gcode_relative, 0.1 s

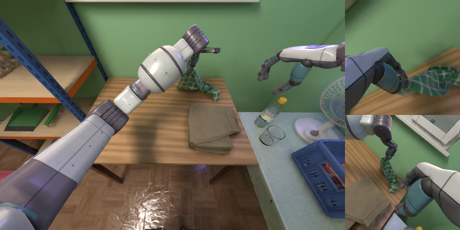R 588 -361 1105, 17 6 -98, 93 33 18, 50, tips 21 23 153, 30 93 155, 6 94 155. L 876 -104 991, 16 0 -99, -99 -2 -16, 0, tips 22 -45 154, 30 -65 155, 9 -64 155. Base. Head 0 52. Camera 211 0 1386, 62 0 -78, 0 -100 0

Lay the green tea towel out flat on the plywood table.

T1 G91 G1 X0.0 Y0.0 Z0.0 A0.0 B0.0 C0.0 S50.4
T2 G91 G1 X1.0 Y6.4 Z14.2 A0.1 B-0.4 C-0.4 S0.0
